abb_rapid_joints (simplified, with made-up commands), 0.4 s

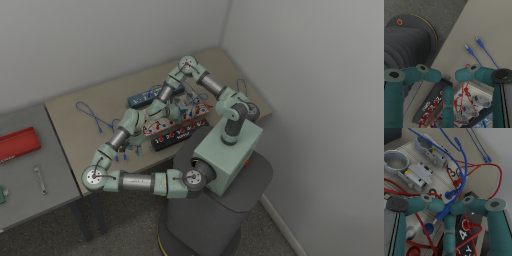R joints 98 11 -127 104 -127 136 47, 380 -223 81, -24 -78 -57, -97 23 9, 9, tips 0 -14 132, 9 7 130, -8 8 130. L joints 92 42 -76 127 -125 126 78, 383 170 185, 0 0 -100, 81 58 0, 24, tips 0 20 133, 17 -10 132, -17 -10 133. Torso joints 373. Base. Camera -176 767 1540, 26 -52 -81, -81 -58 11
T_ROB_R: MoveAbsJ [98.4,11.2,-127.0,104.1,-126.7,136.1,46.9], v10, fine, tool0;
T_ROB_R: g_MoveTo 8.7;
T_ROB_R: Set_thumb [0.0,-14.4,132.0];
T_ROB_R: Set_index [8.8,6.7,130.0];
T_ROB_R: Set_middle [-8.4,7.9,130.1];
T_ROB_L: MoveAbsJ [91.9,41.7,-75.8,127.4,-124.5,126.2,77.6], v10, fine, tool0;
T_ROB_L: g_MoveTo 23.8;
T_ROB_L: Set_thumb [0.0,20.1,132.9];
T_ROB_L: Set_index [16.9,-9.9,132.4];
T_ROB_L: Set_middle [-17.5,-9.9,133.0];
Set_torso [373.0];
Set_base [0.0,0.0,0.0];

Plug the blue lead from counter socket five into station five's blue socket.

T_ROB_R: MoveAbsJ [96.7,10.5,-127.0,102.9,-127.1,135.3,47.6], v40, fine, tool0;
T_ROB_R: g_MoveTo 0.0;
T_ROB_R: Set_thumb [0.0,-8.9,128.9];
T_ROB_R: Set_index [5.1,3.2,126.8];
T_ROB_R: Set_middle [-6.0,3.4,127.4];
T_ROB_L: MoveAbsJ [91.8,41.8,-75.8,127.3,-124.5,126.2,77.6], v10, fine, tool0;
T_ROB_L: g_MoveTo 24.0;
T_ROB_L: Set_thumb [0.0,20.3,133.0];
T_ROB_L: Set_index [16.9,-10.3,133.1];
T_ROB_L: Set_middle [-17.7,-10.0,133.1];
Set_base [0.0,-0.1,0.0];
